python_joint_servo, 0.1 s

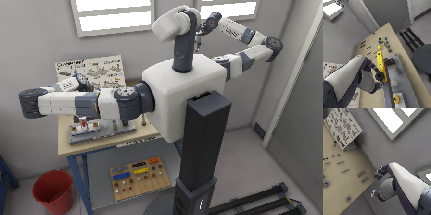R joints 74 93 -56 121 88 -70 20, 450 -401 386, 0 -1 -100, 99 17 0, 36, tips 15 21 124, 24 72 125, 6 72 125, -10 40 66, -22 39 59. L joints 87 57 -107 102 119 -49 -63, 478 188 169, -1 -1 -100, 1 100 -1, 20, tips 16 -23 125, 14 -71 126, 7 -44 70, -10 -41 63, -21 -40 56. Torso joints 832. Base. Camera -554 495 1015, 64 -43 -63, -55 -84 2
right.servo_j([1.297, 1.629, -0.981, 2.110, 1.530, -1.222, 0.345])
right.gripper.move(0.036)
right.move_thumb(0.015, 0.021, 0.124)
right.move_index(0.024, 0.072, 0.125)
right.move_middle(0.006, 0.072, 0.125)
right.move_ring(-0.010, 0.040, 0.066)
right.move_little(-0.022, 0.039, 0.059)
left.servo_j([1.515, 0.993, -1.860, 1.778, 2.080, -0.848, -1.093])
left.gripper.move(0.020)
left.move_thumb(0.016, -0.023, 0.125)
left.move_index(0.014, -0.071, 0.126)
left.move_middle(0.007, -0.044, 0.070)
left.move_ring(-0.010, -0.041, 0.063)
left.move_little(-0.021, -0.040, 0.056)
torso.move(0.832)
base.move(0.000, 0.000, 0.000)

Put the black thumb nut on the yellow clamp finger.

right.move_middle(0.007, 0.072, 0.125)
right.move_little(-0.021, 0.039, 0.059)
left.gripper.move(0.008)
left.move_thumb(0.016, -0.033, 0.124)
left.move_index(0.015, -0.061, 0.125)
left.move_middle(0.007, -0.044, 0.071)
left.move_ring(-0.010, -0.041, 0.064)
left.move_little(-0.021, -0.040, 0.057)
